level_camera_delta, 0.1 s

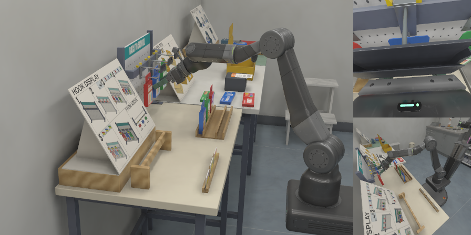R -73 544 1866, -82 55 17, 21 0 98, 81. Base. Camera 1508, 0 35 94, 100 -1 0

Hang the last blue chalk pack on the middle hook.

R531499492 B500500500
